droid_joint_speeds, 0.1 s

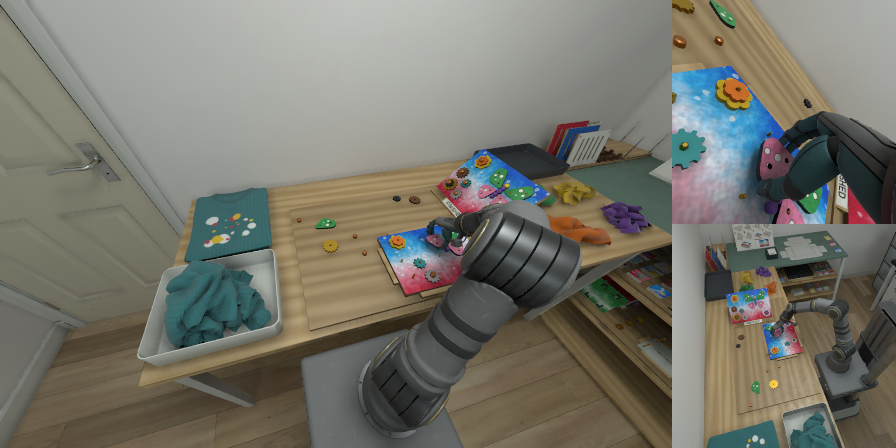R joints 65 17 12 109 44 43 -91, 384 -287 71, 1 -1 -100, 99 11 0, 46, tips 13 9 104, 18 67 105, 4 67 105. Torso joints 450. Base. Camera 17 138 623, 67 -17 -72, -25 -97 0

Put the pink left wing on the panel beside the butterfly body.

[0.12, 0.05, -0.03, 0.02, 0.08, 0.15, -0.25, 0.62, 0.000, 0.000, 0.000, 0.000, 0.000, 0.000, 0.000, 0.000, 0.000, 0.000, 0.000, 0.000, 0.00]
